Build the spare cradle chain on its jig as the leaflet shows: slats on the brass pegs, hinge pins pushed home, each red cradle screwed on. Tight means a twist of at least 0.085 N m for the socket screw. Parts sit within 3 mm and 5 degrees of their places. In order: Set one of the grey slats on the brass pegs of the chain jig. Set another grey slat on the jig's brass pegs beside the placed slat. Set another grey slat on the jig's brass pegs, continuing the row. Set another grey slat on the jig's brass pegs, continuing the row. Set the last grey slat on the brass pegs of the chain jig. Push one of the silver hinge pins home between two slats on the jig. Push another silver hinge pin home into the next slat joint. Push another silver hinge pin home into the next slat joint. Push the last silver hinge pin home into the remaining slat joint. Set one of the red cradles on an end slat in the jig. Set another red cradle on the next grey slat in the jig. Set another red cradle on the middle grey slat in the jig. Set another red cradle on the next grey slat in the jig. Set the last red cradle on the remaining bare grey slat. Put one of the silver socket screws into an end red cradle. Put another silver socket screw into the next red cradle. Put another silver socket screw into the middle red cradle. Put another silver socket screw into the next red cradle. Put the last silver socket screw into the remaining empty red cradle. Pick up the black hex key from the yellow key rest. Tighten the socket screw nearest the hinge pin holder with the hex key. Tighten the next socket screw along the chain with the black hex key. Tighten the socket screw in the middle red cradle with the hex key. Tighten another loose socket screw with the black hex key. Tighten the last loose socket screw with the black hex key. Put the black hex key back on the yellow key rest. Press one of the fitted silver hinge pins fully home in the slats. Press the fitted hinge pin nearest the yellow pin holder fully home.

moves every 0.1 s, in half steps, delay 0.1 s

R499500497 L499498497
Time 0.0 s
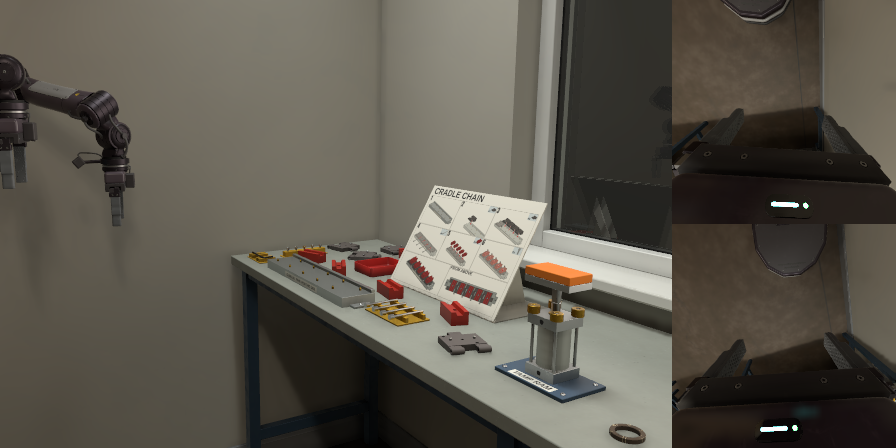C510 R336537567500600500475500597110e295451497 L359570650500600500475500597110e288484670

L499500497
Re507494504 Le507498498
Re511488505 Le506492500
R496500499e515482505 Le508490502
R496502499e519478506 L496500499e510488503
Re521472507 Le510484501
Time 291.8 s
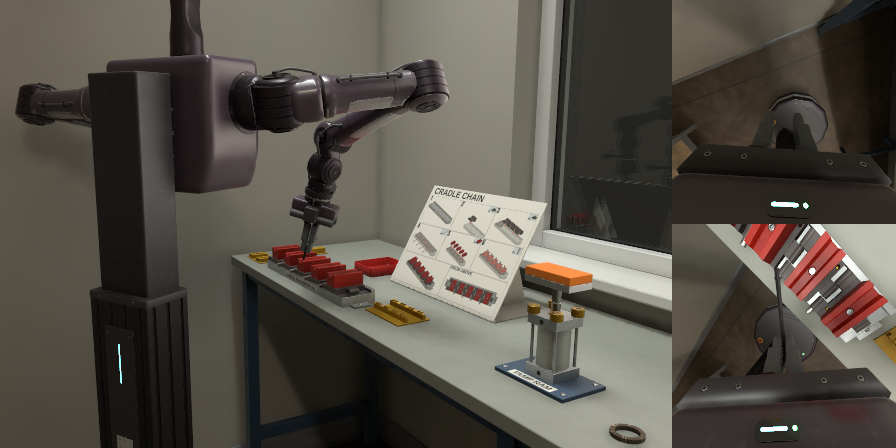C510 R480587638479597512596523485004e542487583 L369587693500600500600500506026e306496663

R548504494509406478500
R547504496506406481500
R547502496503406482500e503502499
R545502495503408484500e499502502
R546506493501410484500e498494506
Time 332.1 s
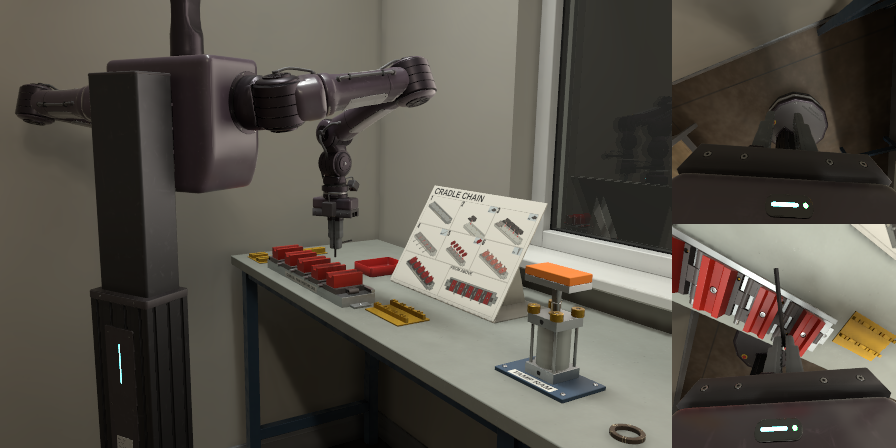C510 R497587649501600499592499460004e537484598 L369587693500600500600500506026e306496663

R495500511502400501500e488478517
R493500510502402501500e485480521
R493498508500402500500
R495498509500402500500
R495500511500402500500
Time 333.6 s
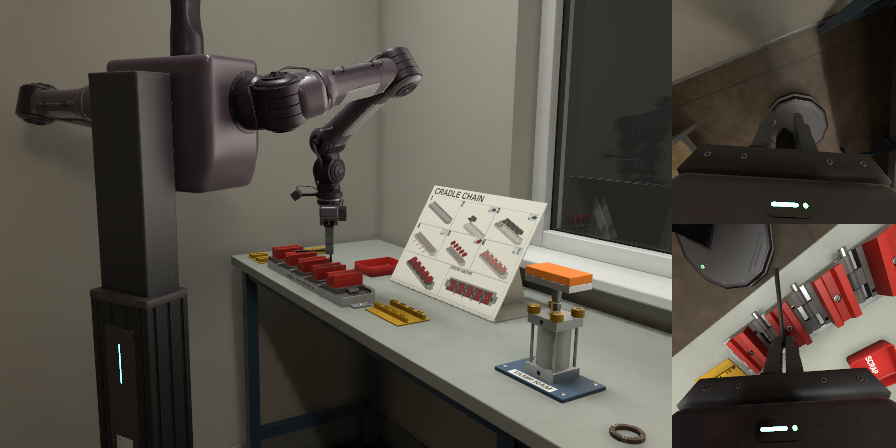C510 R494592656500600500503500600004e531479609 L370587693500600500600500506026e306496663

hold
hold
R496508507
R491516516
R494518513
R499514504
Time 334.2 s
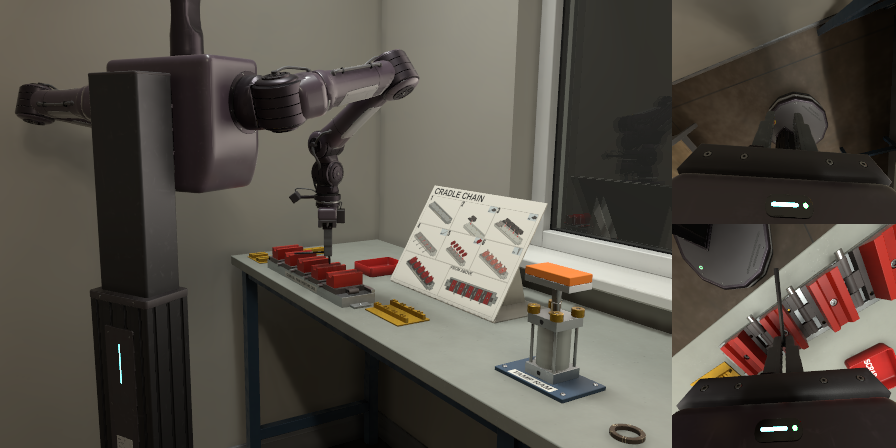C510 R492595659500600500503500600004e529480611 L369587693500600500600500506026e306496663

R501506496
hold
hold
hold
R499502497
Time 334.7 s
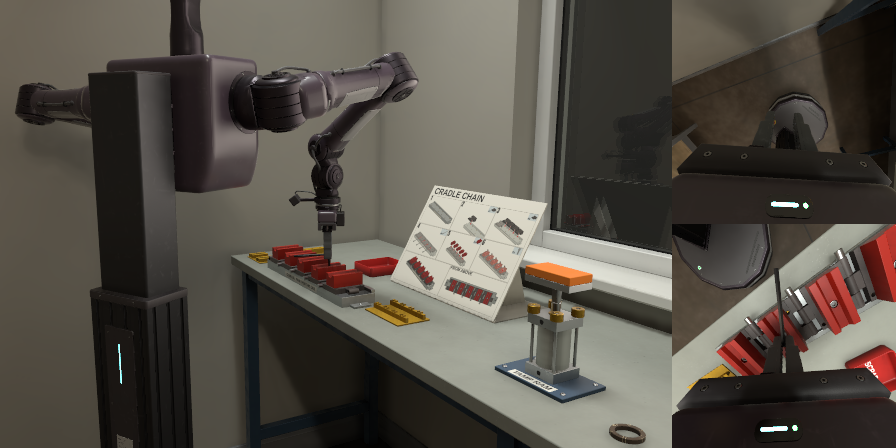C510 R492596659500600500503500600004e529482612 L369586692500600500600500506026e306496663

R499504497
R501506496
R501504496
R501504498
R501506498
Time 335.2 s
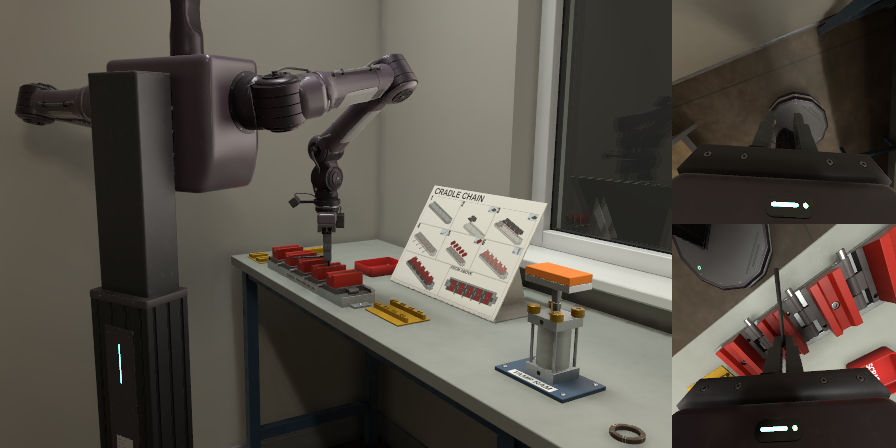C510 R492597659500600500503500600004e529482612 L369587693500600500600500506026e306496663

hold
hold
R503500499502544501500
R502500501502588501500
R502500501500602500500
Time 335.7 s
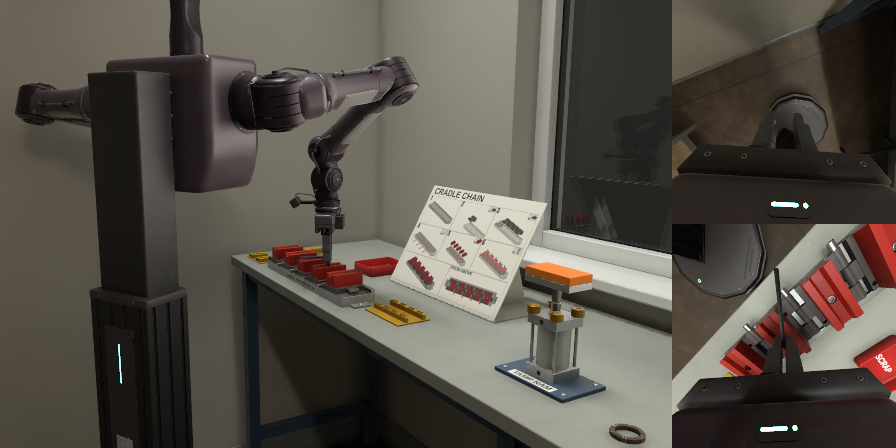C510 R492598659500600501526499597004e530484612 L369587693500600500600500506026e306496663

R503498499500602500500
R501498498500602500500e506522495
R501500498500602500500
R501500496500602500500
R501500496500600500500
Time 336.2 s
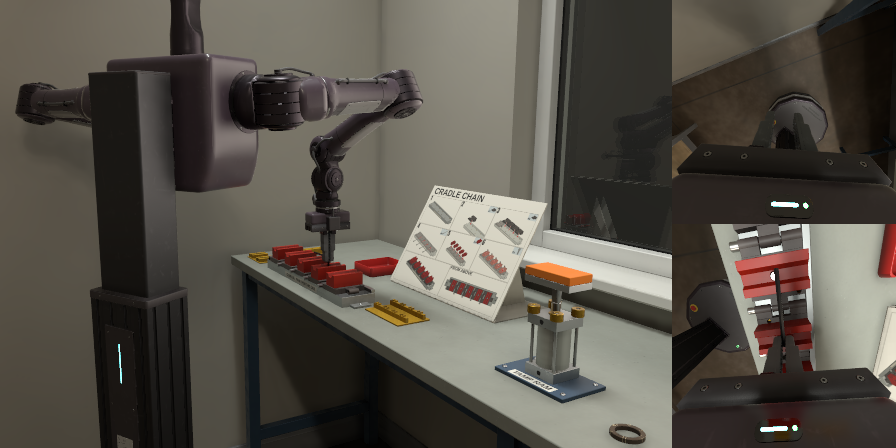C510 R493598659500600500591500541004e532491610 L370587693500600500600500506026e306496663

R503500497500600500500
R501498496500602500500e503518497
R501498496500602500500
R499500496500602500500
R499500496500602500500
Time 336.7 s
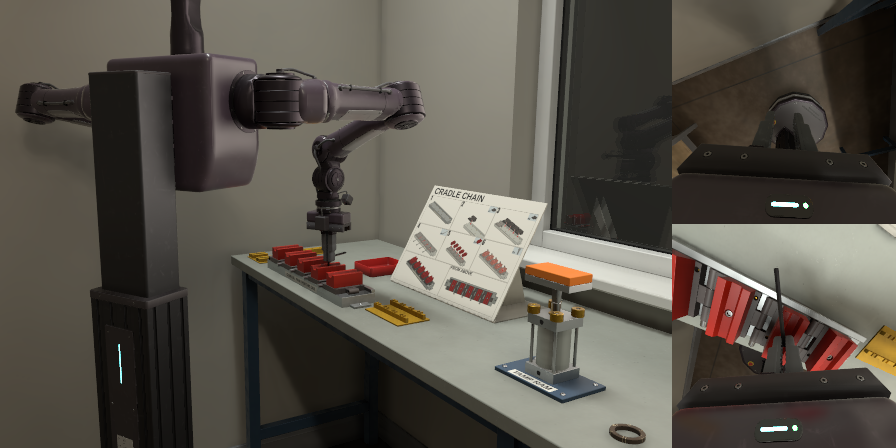C510 R493598659501600500580499440004e534497607 L370587693500600500600500506026e306495663

R499498496500602500500e501520496
R497500495501602503500
R497500495501602503500
R497500495499602502500e501510496
R497500495499602502500e499492504
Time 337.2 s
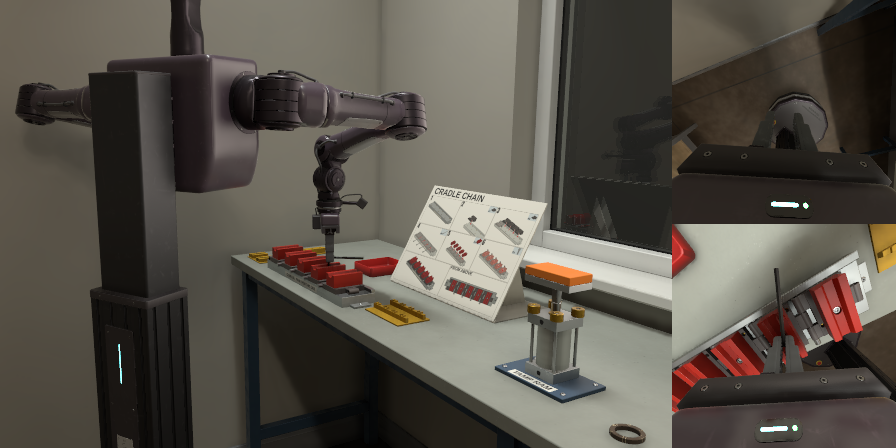C510 R494598659500600500495500400004e535503604 L370586693500600500600500506026e306496663

R495500496500602500500
R495498496500602500500e500504500
R497500497502602501500e499496502
R496500499501602503500
R496498499501600503500e501508496
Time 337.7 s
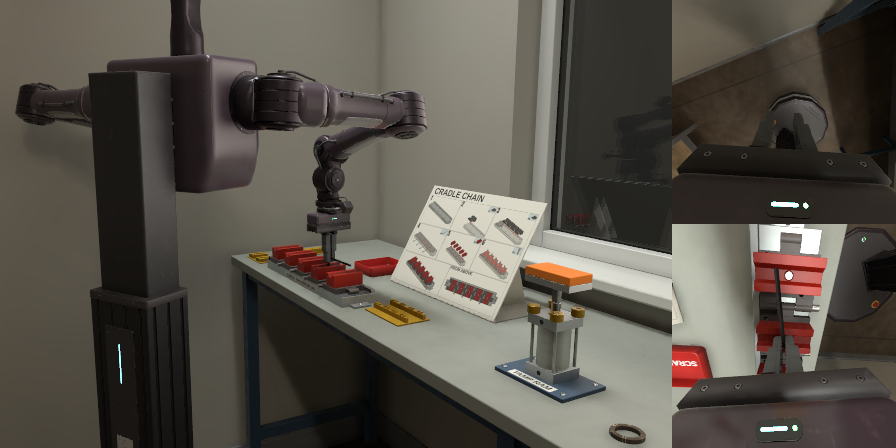C510 R493598658500600499420500440004e535502604 L370587693500600500600500506026e306496663

R496498499502600501500e499496502
R496498499500602500500
R497498501500598500500e501510498
R498500499502576501500
R500498500502550501500
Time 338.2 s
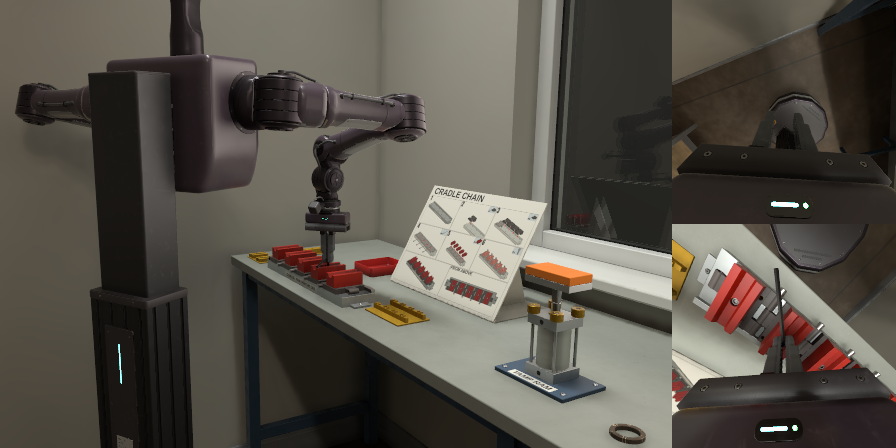C510 R492598658500600499407500537004e535504604 L369587693500600500600500506026e306496663

R500492500502526501500
R501486498502502501500
R501488498502456501500
R501496496500416500500e497480510
R503498497500398500500
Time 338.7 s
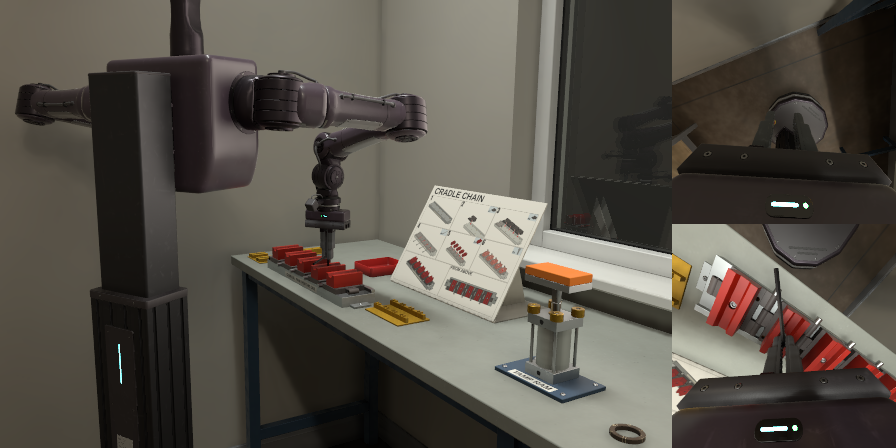C510 R492596658499600500405499531004e536504603 L369587693500600500600500506026e306496663

R503498497500396500500
R503500497500396500500
R503500499500396500500e494476513
R503498499500396500500
R503498499500396500500
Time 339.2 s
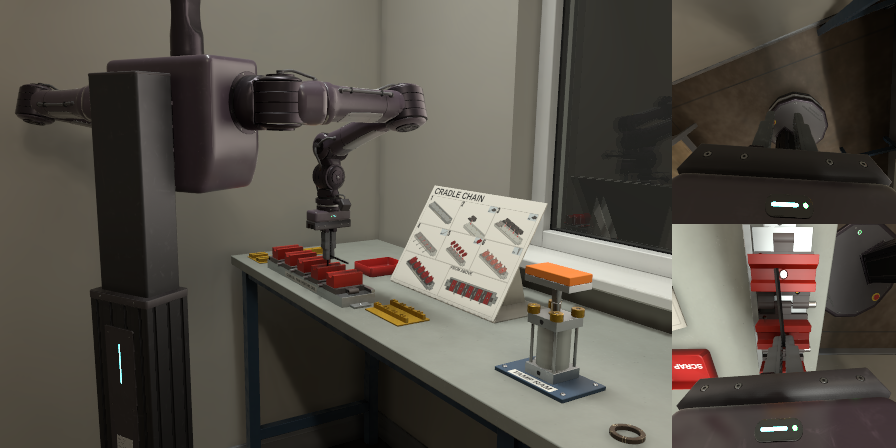C510 R493596658500600499422499437004e535498605 L370586693500600500600500506026e306496663

R503500499500396500500
R503498499500396500500
R501498498500396500500
R500498500502396501500
R500500500502396501500
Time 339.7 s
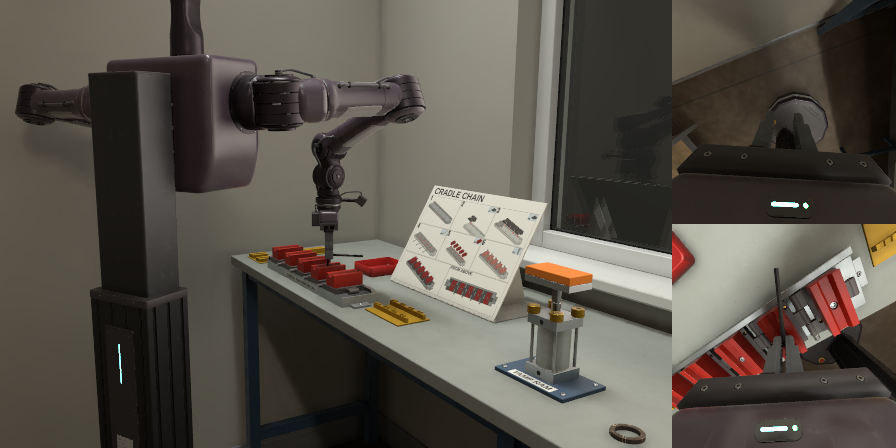C510 R493596659500600499510499400004e534493607 L369587693500600500600500506026e306496663

R500500500500394500500
R499500497500396500500e490474513
R500498500500396500500
R498498499500396500500
R499500497500396500500
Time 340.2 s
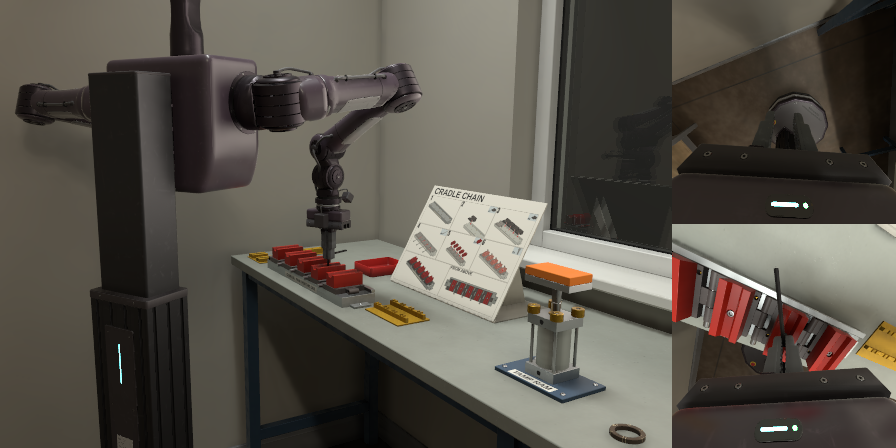C510 R493597659501600500589499455004e531488610 L369587693500600500600500506026e306496663

R499498497502396501500e489472509
R499498497500396500500e491486510
R499498497500396500500
R499500496499396502500e497496503
R499500496500396500500e500502500
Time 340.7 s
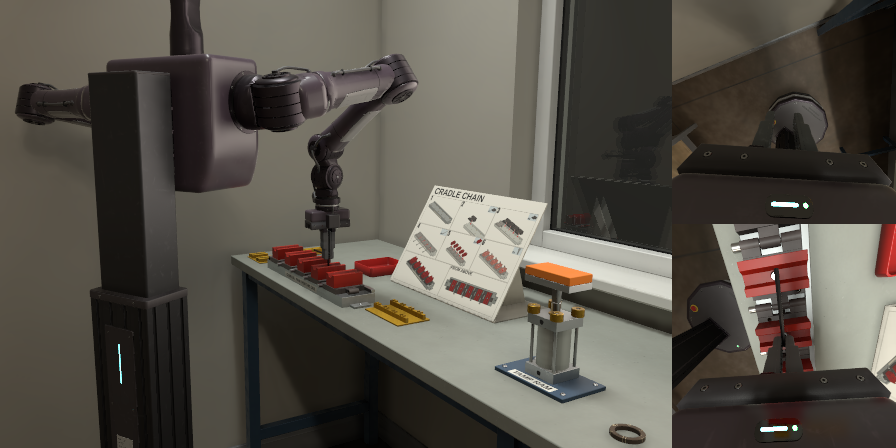C510 R492597659501600500587499550004e529483612 L369587693500600500600500506026e306496663

R499500496500396500500e500500500
R499498496500396500500e500500500
R499498497500400500500e503504499
R499500496500422500500
R501500496500448500500
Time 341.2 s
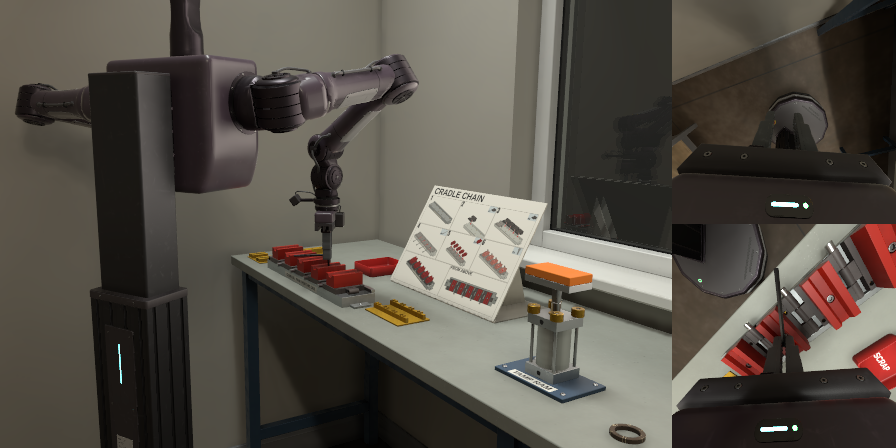C510 R492597659500600500509500600004e529483612 L369587693500600500600500506026e306496663

R501498498500474500500
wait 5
R501500496
hold
R501500496
hold
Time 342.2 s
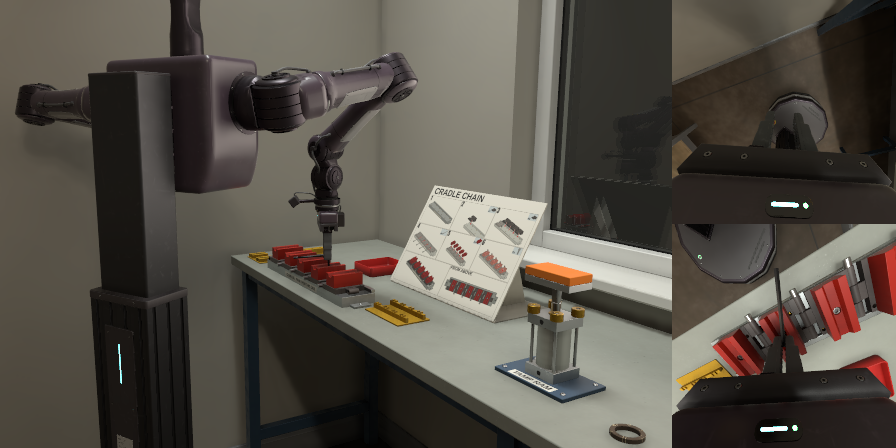C510 R492597659500600500492500600004e529482612 L369587693500600500600500506026e306496663

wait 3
R501502498
R501504498
R501506496
R501506496
hold
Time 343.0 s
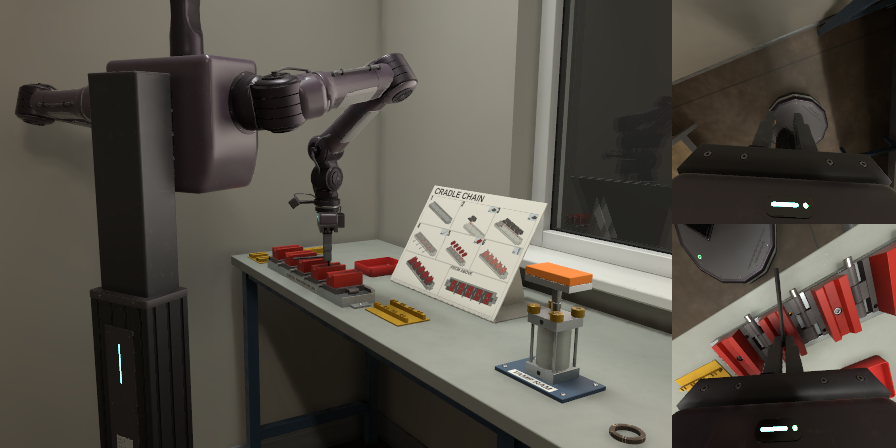C510 R492597659500600500492500600004e529482612 L369587693500600500600500506026e306496663

hold
R501500496
R501496496
R499494497
hold
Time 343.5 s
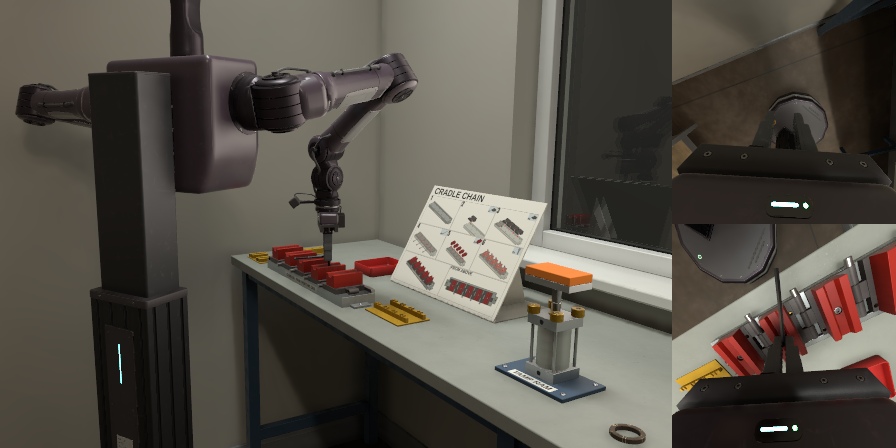C510 R492597659500600500492500600004e529482612 L370587693500600500600500506026e306496663

R497500497
R499502497
R501504498
R501504496
R501502496
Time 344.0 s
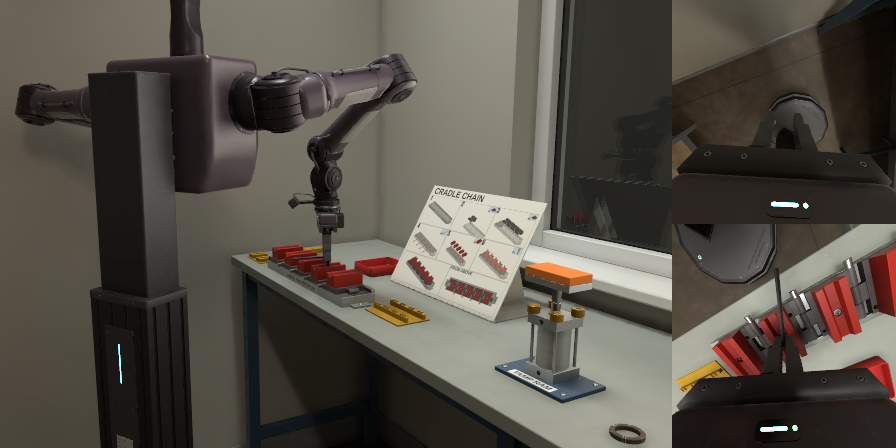C510 R492598659500600500492500600004e529482612 L369587693500600500600500506026e306496663

hold
hold
R501502498
hold
hold
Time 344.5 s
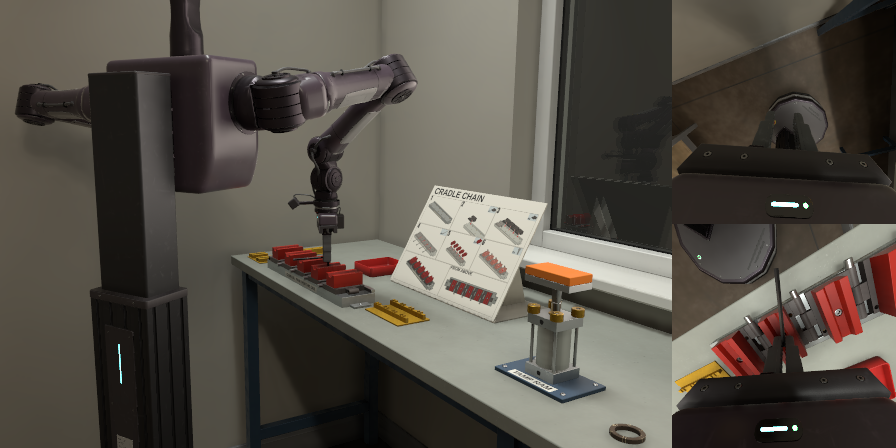C510 R492598659500600500492500600004e529483613 L369587693500600500600500506026e306496663

hold
R501500498500544500500
R501500498502588501500
R503498499502602501500
R503498499500602500500
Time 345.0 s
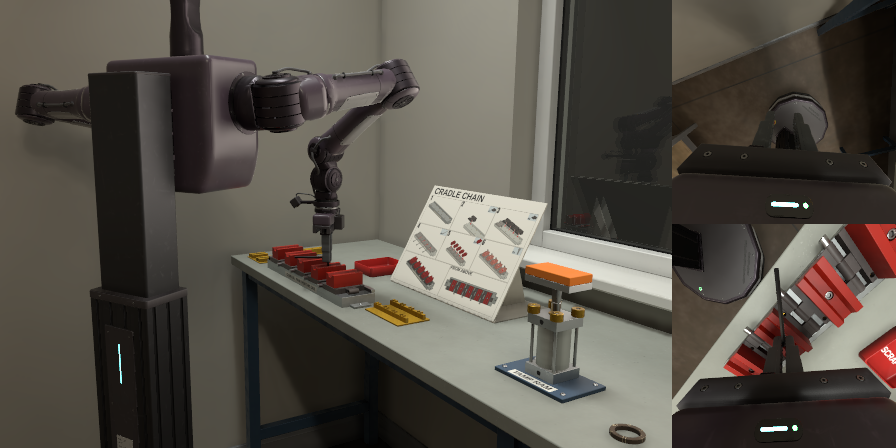C510 R492598659500600501525499597004e530485611 L369587693500600500600500506026e306496663

R503498499500604500500
R501500498500604500500
R501500496500604500500
R501498496500604500500e503516497
R501498496500604500500
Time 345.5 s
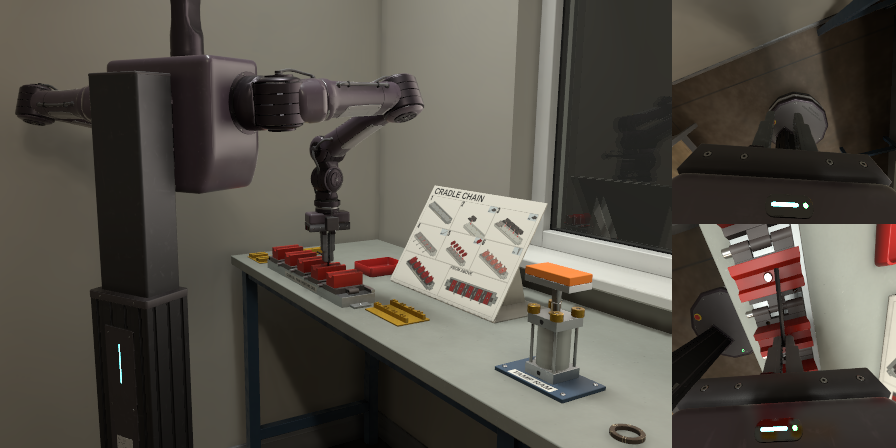C510 R492598659501600500595499532004e533493609 L369587693500600500600500506026e306496663

R501500496500604500500
R500500494499604502500
R500500494499604502500
R498500493499604502500
R498500493500602500500e501514498
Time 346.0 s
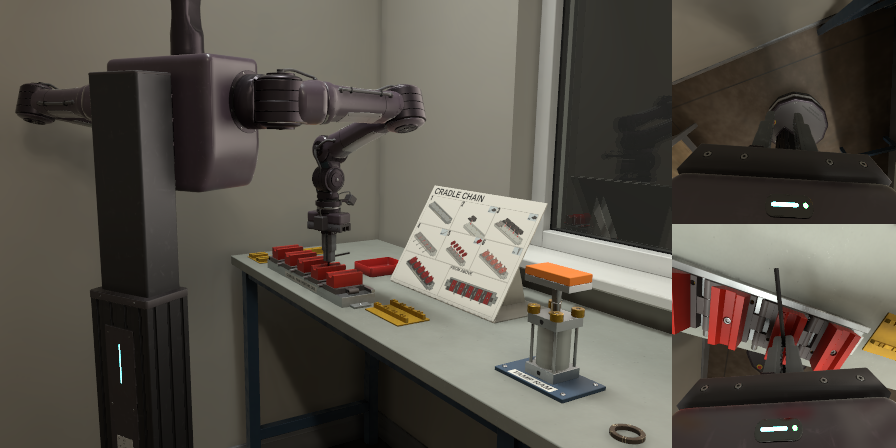C510 R493598659501600500572499430004e534499606 L370587693500600500600500506026e306495663

R498500493499602502500
R495500494499604502500
R495500494499604502500e501508498
R495500494499604502500e499498502
R495500496499604502500
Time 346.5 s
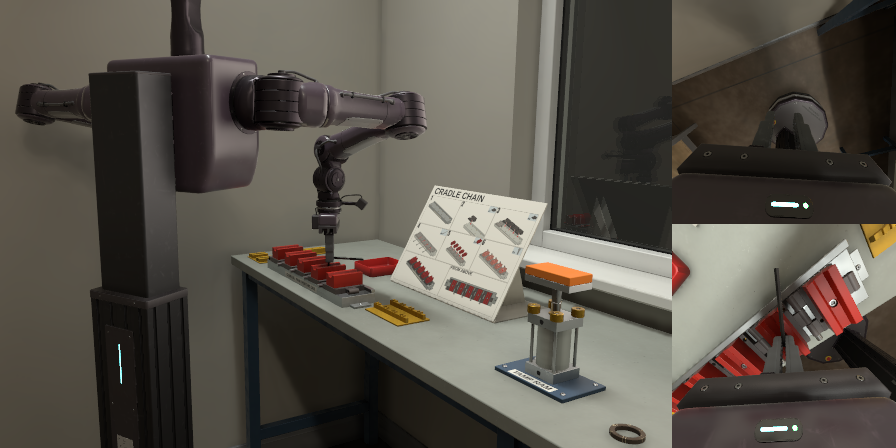C510 R494598658501600499481499402004e535503604 L370587693500600500600500506026e306496663

R495498496502604501500e500500500
R495498496502604501500e499494502
R494498498501602503500
R494498498499602502500e499498502
R494500498499604502500
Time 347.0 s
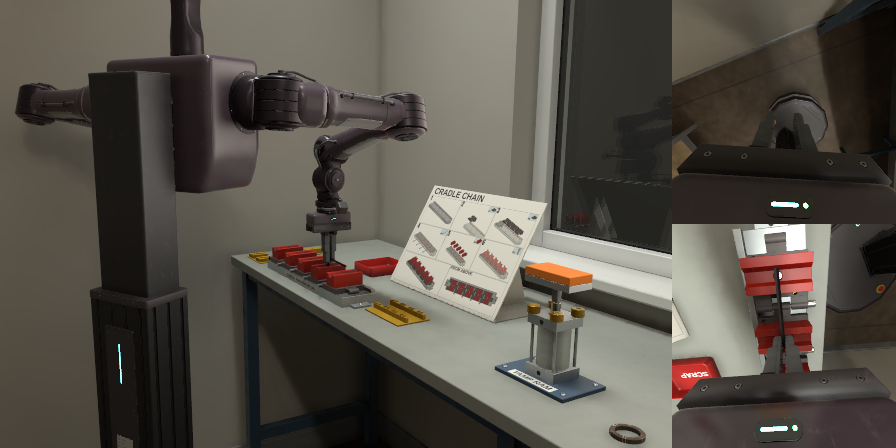C510 R493598658500600500407500462004e535503604 L370587693500600500600500506026e306496663

R496500499502604501500e501506498
R496500499502600501500
R496498499502578501500
R498498499502552501500
R498492499501526503500
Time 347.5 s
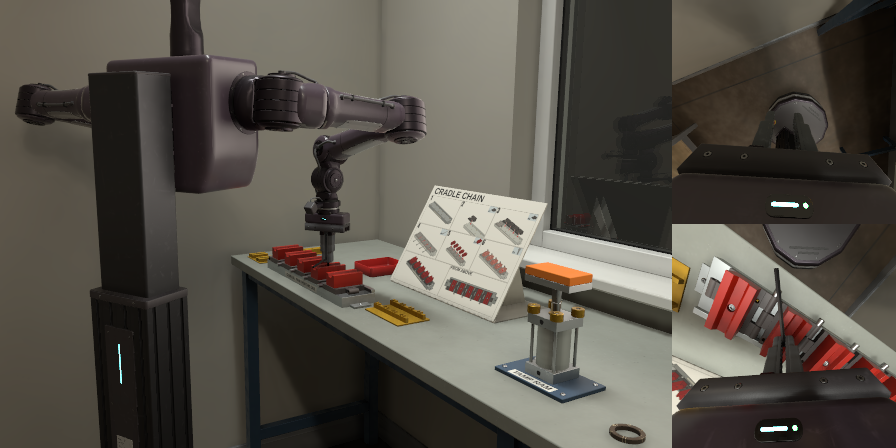C510 R492598658500600500411500545004e535505604 L369587693500600500600500506026e306496663

R501486498499500502500
R501488498500456500500e501478504
R501494496500416500500e495462515
R503498497500398500500
R503500497500396500500e498472508
